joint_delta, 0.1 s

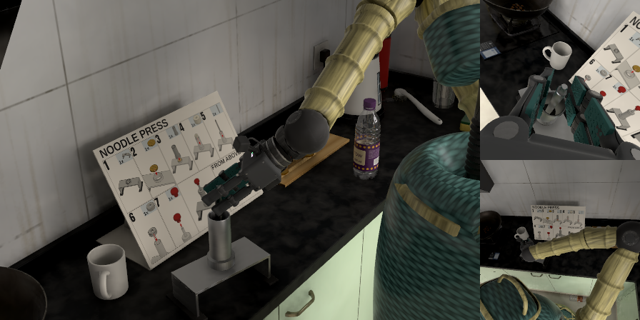R joints 131 13 79 133 -118 -50 -87, 461 261 1042, 49 60 -63, 78 -63 1, 30. Torso joints 499. Base. Camera -529 912 1770, 71 -51 -48, -60 -80 -3

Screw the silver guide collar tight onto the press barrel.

R522510515487549510468500 B500500500
